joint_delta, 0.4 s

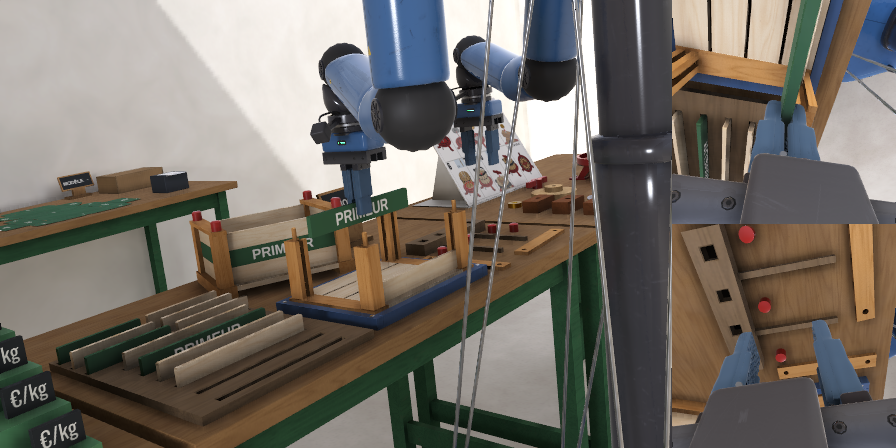R joints 33 8 97 0 -106 55, 418 -438 169, 0 0 -100, -100 -2 0, 46. L joints -33 -7 115 0 -108 -56, 334 52 171, 0 1 -100, -100 -1 0, 7. Torso joints 845. Base. Camera -489 939 383, 69 -70 -19, -72 -68 -13

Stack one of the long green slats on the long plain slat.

R500500501500500500500 L362563433504508645493 B500500500
